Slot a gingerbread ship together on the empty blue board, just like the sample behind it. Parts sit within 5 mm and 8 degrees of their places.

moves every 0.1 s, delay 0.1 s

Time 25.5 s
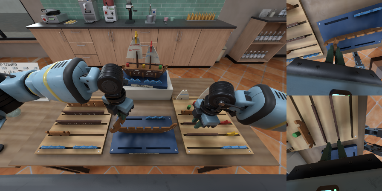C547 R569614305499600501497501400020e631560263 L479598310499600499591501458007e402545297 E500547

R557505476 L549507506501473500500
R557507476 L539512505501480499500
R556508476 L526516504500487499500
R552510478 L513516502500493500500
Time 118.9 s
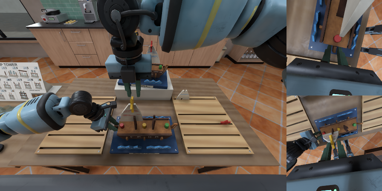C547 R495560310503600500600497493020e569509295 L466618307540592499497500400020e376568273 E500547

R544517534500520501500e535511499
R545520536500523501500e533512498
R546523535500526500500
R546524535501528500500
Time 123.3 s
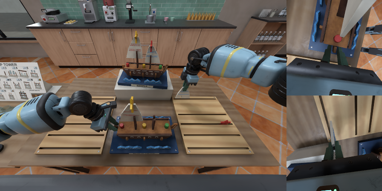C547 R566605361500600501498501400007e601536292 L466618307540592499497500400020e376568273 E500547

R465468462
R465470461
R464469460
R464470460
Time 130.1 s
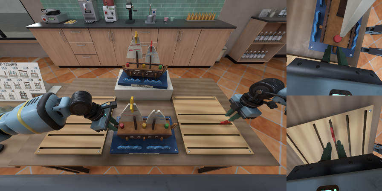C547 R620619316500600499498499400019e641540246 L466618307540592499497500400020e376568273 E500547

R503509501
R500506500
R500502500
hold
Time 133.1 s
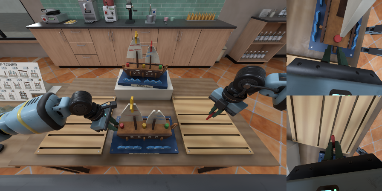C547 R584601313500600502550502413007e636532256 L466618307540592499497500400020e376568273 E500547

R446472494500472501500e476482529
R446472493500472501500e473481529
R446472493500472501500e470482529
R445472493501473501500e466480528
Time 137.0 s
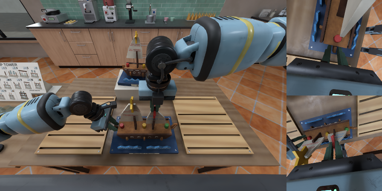C547 R513580307502600500600498498007e588515293 L466619307540592499497500400020e376568273 E500547

R501501500
hold
hold
hold
R501501500500500500512
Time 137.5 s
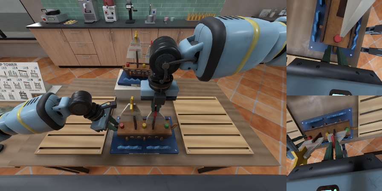C547 R513580307500600500600500498007e589514293 L466618307540592499497500400020e376568273 E500547

hold
hold
hold
R500497500 L500500500
R500492500 L497500500
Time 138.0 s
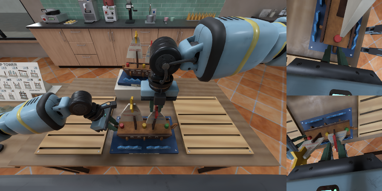C547 R513580307500600500600500498019e589514293 L466618307540592499497500400020e376568273 E500547

R500486500 L494497499
R500481500 L493492499
R503481500 L490485500
R510485500500501500500 L487479500
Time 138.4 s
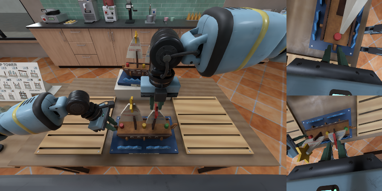C547 R513575307500600500600500498019e589512292 L464617307541591499497500400020e374567272 E500547

R521491500500503500500 L478474500
R533495500500506500500 L467471500
R545498500499508500500e539501481 L461472500
R553499500499511500500e546503475 L462476500
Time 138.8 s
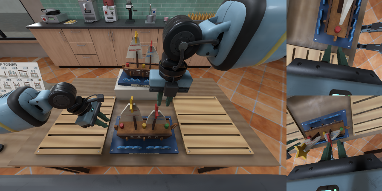C547 R522570307500600500600500493019e597511288 L454606307541591499497500400020e368560266 E500547

R557501500500513500500e547507471 L467482500
R557504500500513499500e545510469 L475488500
R553504500500511499500 L484495500
R546504500500509499500 L492500501
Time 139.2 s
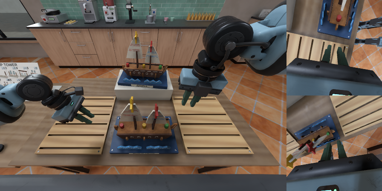C547 R545571306500600500597500476019e617514275 L440598307541591498497500400020e362554257 E500547

R537505500500507499500 L498503500
R529505500500505500500
R520505500500503500500
R510504500
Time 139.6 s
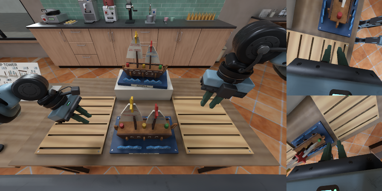C547 R562573306500600500594500465019e628520265 L439598307541591498497499400020e361554255 E500547

R503503500
hold
hold
hold
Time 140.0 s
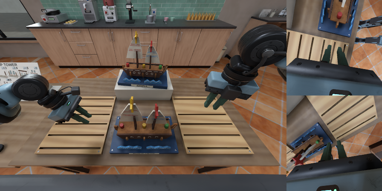C547 R565574306500600500593500464019e630521263 L439598307541591498497499400020e361554255 E500547

R500500500500501500500 L506502500
L514505500
L524511500
L530517500
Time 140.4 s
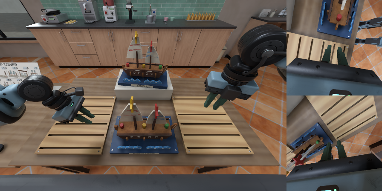C547 R565574306500600500593500463019e630521263 L443600307541591499497500400020e362555257 E500547

L529519500
L523517500
L512511500
L503507500
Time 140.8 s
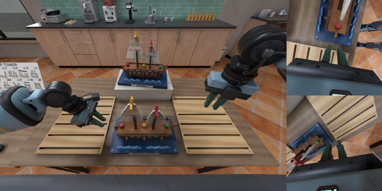C547 R565574306500600500593500463019e630521263 L454607307541591498497499400020e367560265 E500547

L499503500
hold
hold
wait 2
L503503500
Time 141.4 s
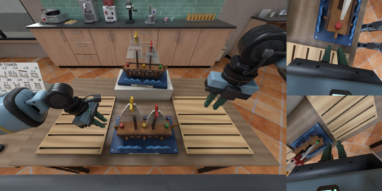C547 R565574306500600500593500463019e630521263 L454608307541591498497500400020e368561265 E500547

L508508500e504501506
L515514500
L520517501
L520518500
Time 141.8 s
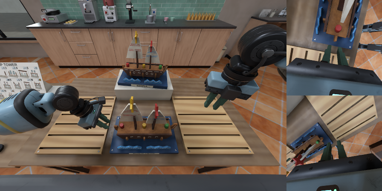C547 R565574306500600500593500463019e630521263 L458612307541591498497500400020e370562267 E500547

L517515500501500500500
L512509500
L508505500
L505502500
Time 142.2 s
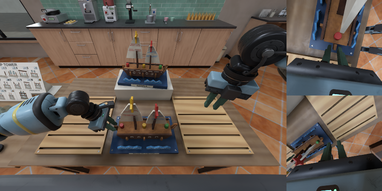C547 R565574306500600500593500463019e630521263 L465618307540591499497500400020e374567272 E500547

L504501500
hold
L502500500
hold
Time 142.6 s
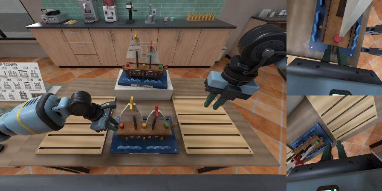C547 R565574306500600500593500463019e630521263 L466618307540591499497500400020e376568273 E500547

hold
R495498500500499500500
R488496500500498500500e492491507
R476494500500496500500
R464492500500494501500
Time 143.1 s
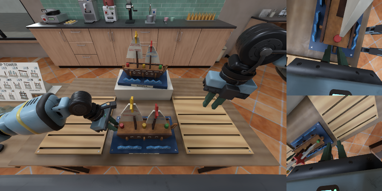C547 R563573306500600500594500465019e628520265 L466618307540592499497500400020e376568273 E500547

R451492501500490501500
R443492501501487501500e459483532
R441493500501487502500e456485530
R443494500500487502500e456489527
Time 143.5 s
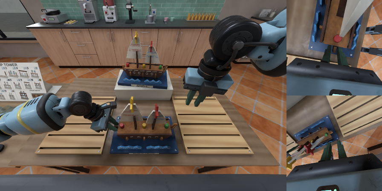C547 R543570306499600500598501478019e615514277 L466619307540592499497500400020e376568273 E500547

R450498499500489502500e459494523
R458500500500492501500e464496518
R469504500500495501500
R478507500500496501500
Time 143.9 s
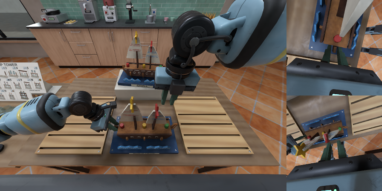C547 R521569307497600500600503494019e598510287 L466618307540592499497500400020e376568273 E500547

R489508500
R497508500
R501506500
hold
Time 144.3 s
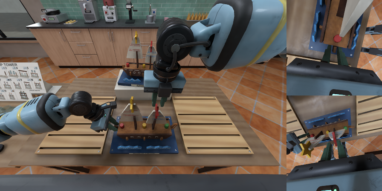C547 R515572307497600500600503497019e592512290 L466618307540592499497500400020e376568273 E500547

hold
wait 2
R500504500
R500509500
R501514500
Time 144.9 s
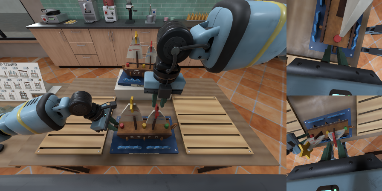C547 R515574307497600500600503497019e592513291 L466618307540592499497500400020e376568273 E500547

R501515500500500501500
R501513500
R500510500
R500505500
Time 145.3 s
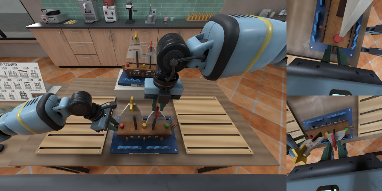C547 R515579307496600500600504497019e593516291 L466618307540592499497500400020e376568273 E500547

hold
hold
R500500500500500500480
hold
hold
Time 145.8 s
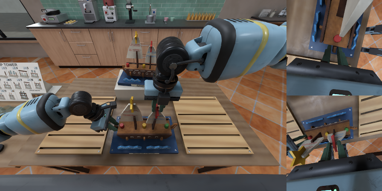C547 R515580307496600500600504497019e593516292 L466618307540592499497500400020e376568273 E500547

hold
hold
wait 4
R500499500
R498499500500500498500
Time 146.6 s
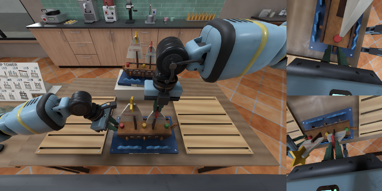C547 R515580307496600500600504497007e593516292 L466618307540592499497500400020e376568273 E500547

R495499500500500496500e486492502
R493500500500500494500
R493500500500500494500
R496500500500500496500
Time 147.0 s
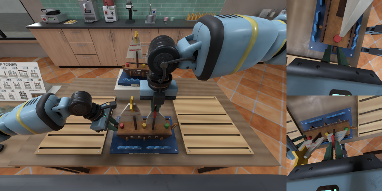C547 R513580307502600500600498497008e588514293 L466618307540592499497500400020e376568273 E500547

hold
R502500500500500501500
R503500500500500503500
R503500500500500504500
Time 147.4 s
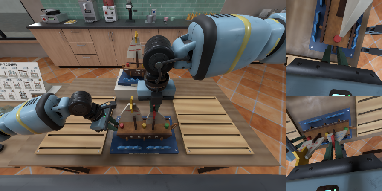C547 R512580307504600500600496497007e585513293 L466618307540592499497500400020e376568273 E500547

R503501500500500503500
R503501500
R502502500500500501512
hold
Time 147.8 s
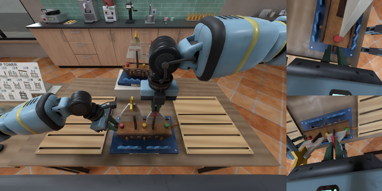C547 R513580307500600500600500497009e589514293 L466618307540592499497500400020e376568273 E500547

hold
hold
R500499500
R500494500 L498500499
R500489499 L495499499
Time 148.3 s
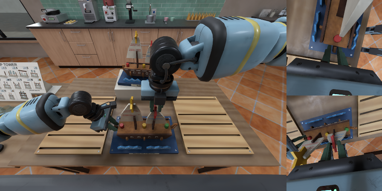C547 R513580307500600500600500497019e589514292 L466618307540592499497500400020e376568273 E500547

R500484499 L493495500
R501480500 L493489500
R506483501500501500500 L489482500
R514488501500502500500 L483476500
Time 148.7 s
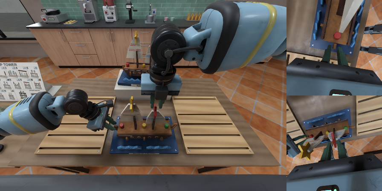C547 R514573307500600500600500497019e589512291 L463615307541591499497501400020e374566271 E500547

R527493500500504500500e524495488 L472473500
R539496500500507500500 L463472500
R550499499500510500500 L461474500
R557501499500512499500 L464478500
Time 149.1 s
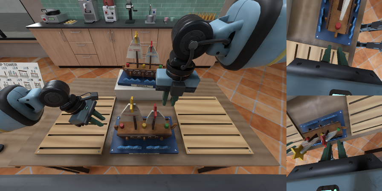C547 R527570307499600500599501489019e599510286 L450603307541591500497501400020e367559264 E500547

R558502500500512499500e546509470 L471485500
R555504501500512500500e542510468 L478491500
R549505500499510500500e537513470 L488497500
R542505500499508499500e529511474 L496502500
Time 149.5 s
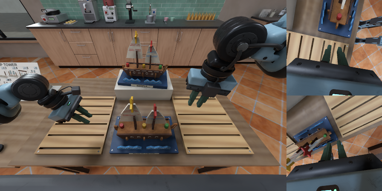C547 R551571306499600500596501471019e619515273 L439597307541591499497500400020e361554256 E500547

R533504500500506499500
R525504500500504499500
R514504500
R506504500500501500500
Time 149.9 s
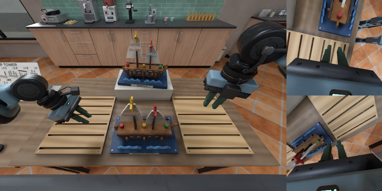C547 R564573306500600500593500464019e629519263 L439598307541591499497500400020e361554255 E500547

hold
R500501500
hold
hold
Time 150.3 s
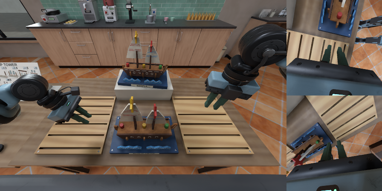C547 R565574305500600500593500463019e630520262 L439598307541591499497500400020e361554255 E500547

hold
hold
hold
hold
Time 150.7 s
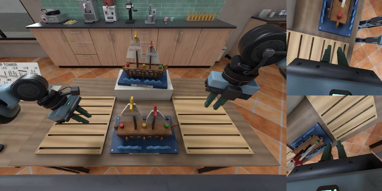C547 R565574305500600500593500463019e630520262 L439598307541591499497500400020e361554255 E500547

hold
hold
hold
hold
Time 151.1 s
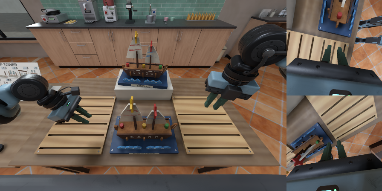C547 R565574305500600500593500463019e630520262 L439598307541591499497500400020e361554255 E500547

done
